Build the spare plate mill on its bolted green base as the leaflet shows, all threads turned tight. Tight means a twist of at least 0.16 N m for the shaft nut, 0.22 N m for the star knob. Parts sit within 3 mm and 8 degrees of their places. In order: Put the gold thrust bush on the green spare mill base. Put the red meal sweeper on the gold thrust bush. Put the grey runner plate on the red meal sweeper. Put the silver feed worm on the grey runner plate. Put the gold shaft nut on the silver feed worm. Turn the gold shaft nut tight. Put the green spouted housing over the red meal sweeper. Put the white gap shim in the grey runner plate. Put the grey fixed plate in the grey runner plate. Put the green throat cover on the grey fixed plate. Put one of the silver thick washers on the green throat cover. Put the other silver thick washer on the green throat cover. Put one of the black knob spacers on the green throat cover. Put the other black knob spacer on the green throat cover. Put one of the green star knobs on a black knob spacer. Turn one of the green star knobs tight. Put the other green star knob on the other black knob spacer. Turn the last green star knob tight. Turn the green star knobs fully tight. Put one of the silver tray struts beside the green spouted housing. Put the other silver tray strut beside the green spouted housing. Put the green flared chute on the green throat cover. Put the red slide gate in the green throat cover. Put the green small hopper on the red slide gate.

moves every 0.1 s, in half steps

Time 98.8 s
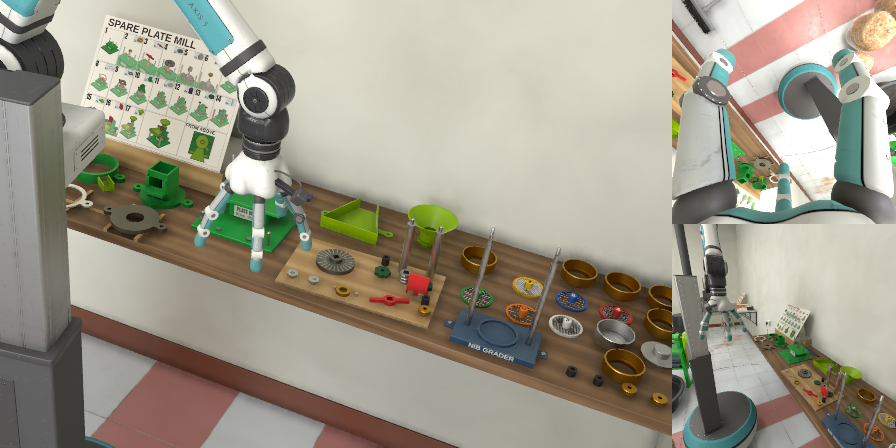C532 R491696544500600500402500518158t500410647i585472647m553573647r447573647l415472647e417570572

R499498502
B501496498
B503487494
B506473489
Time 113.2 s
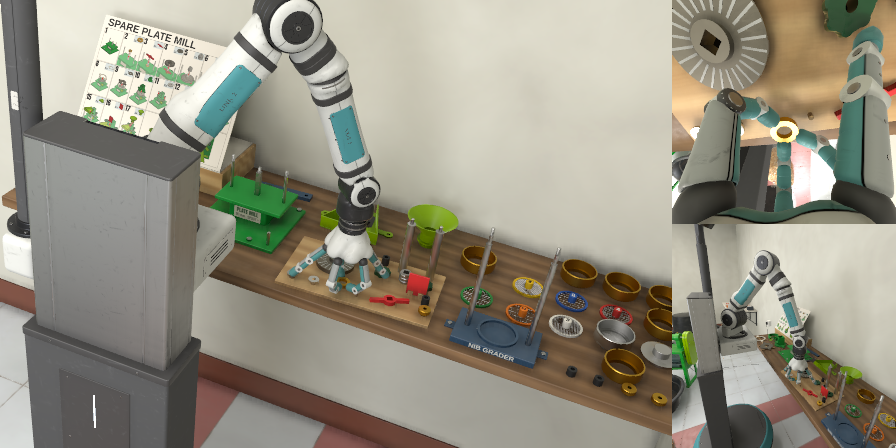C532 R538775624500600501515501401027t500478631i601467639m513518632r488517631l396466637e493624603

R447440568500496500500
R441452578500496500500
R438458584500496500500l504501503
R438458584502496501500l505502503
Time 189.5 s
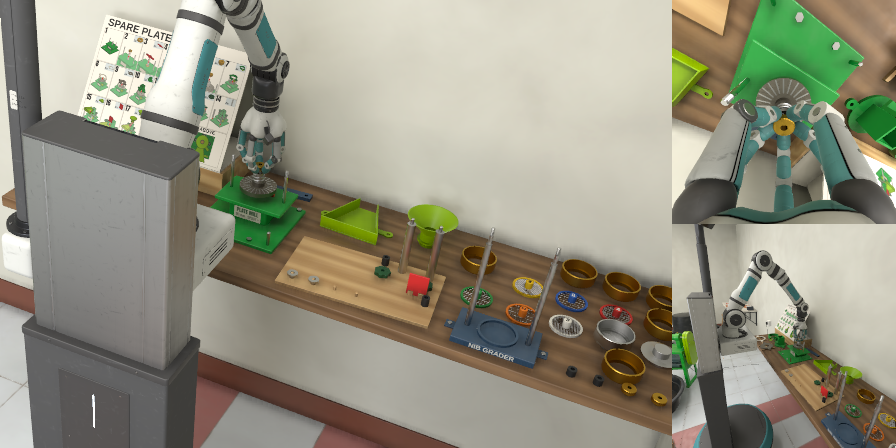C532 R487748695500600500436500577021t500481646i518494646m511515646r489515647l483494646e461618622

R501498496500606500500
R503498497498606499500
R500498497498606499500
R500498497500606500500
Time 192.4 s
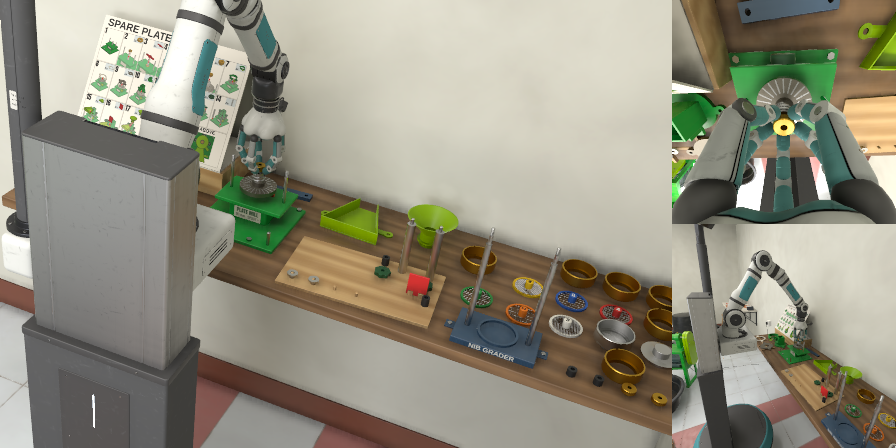C532 R487748695500600500532500405025t500479646i520494647m512517647r487516647l481493647e461618622

R501500498500394500500t500496500i503499499m502502499r498503500l497500500
R500498497502394501500r498504500l496499500
R501498496502394501500t500498500r498502500
R503498497500394500500m501502500r499502500
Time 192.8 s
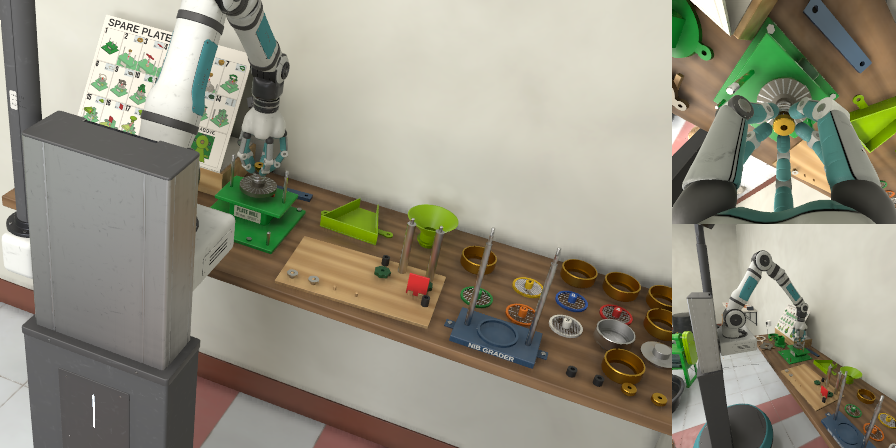C532 R487748695500600500589500455031t500476646i522493646m514518646r485519647l477492646e461618622

R501498498500394500500
R500498497500394500500i501499500
R500498497500394500500
R501498498499394502500t500499500
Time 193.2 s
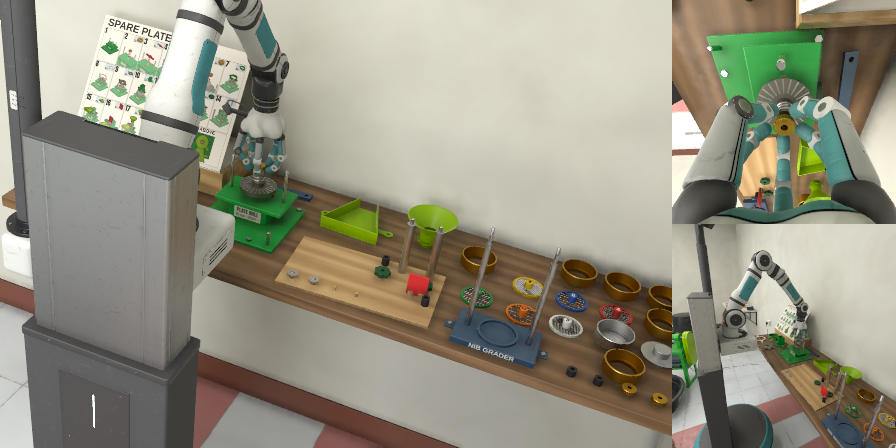C532 R487748695500600500595500531032t500476646i523492646m514520646r485520647l477492647e461618622

R501498498499394502500
R501500498502394501500
R500498497502394501500
R500498497500394500500
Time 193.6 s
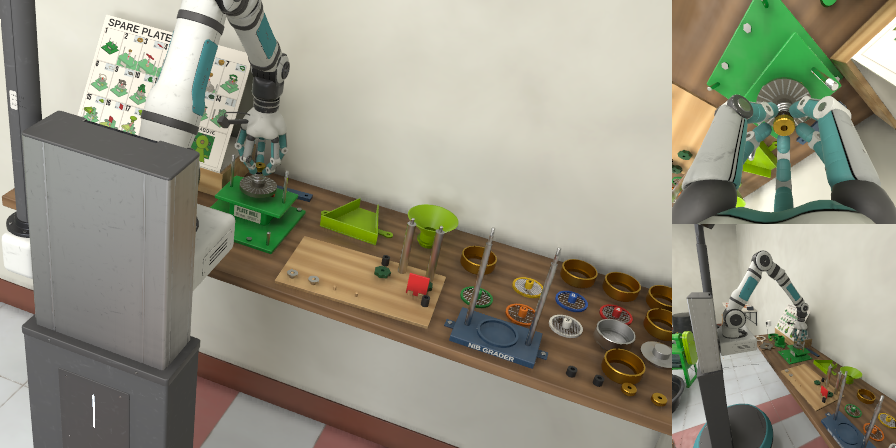C532 R487748695500600499546501589033t500475646i523492646m514520646r485520647l477492647e461619622

R501498498500394500500
R501500498500394500500
R503498497500394500500
R500498497500394500500
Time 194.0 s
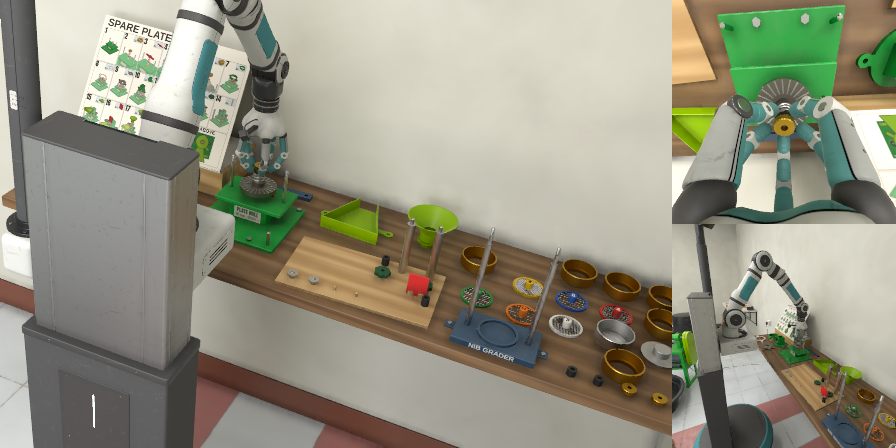C532 R487748695500600499470501595033t500475646i523492646m514520646r485520647l477492647e461619623

R500498497499394502500
R500498497499394502500
R503498497502394501500
R503498497502394501500
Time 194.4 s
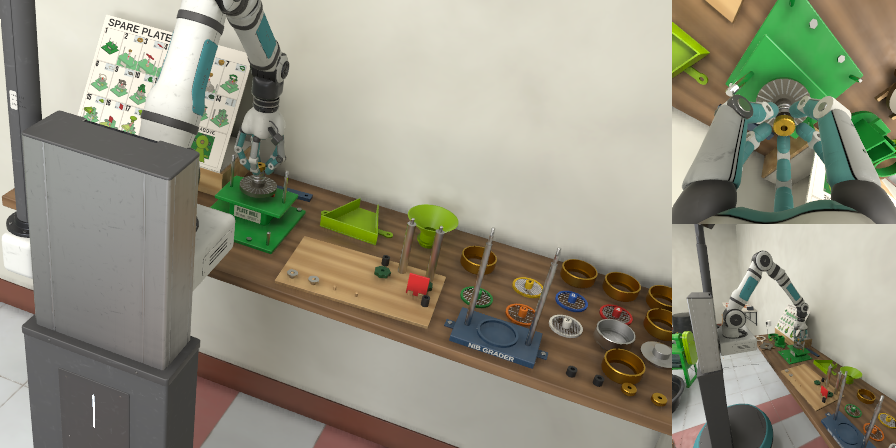C532 R487748695500600499412500547033t500475646i523492646m514520646r485520647l477492647e461619623

R500498497500394500500
R500498497500394500500
R500498497502394501500
R501498498502394501500i501500500r501500499
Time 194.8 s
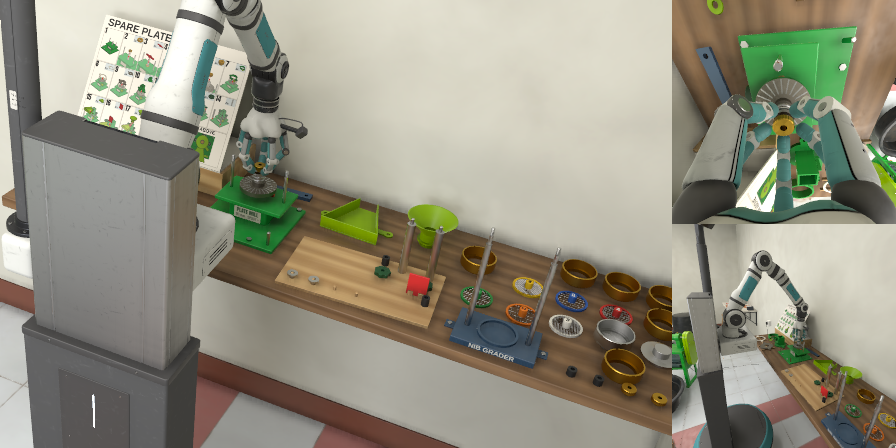C532 R487748695500600500404500471033t500475646i523492646m514520646r485520647l477492647e461618622

R501498498500394500500t500503500i497501500m498497500r503497499l503501500
R501498498500394500500t500504500m497496500r503496500l505502500
R500498497500410500500t500504500i496501500
R501498496502450501500t500504500i496501500m497496500r503497500l505502500
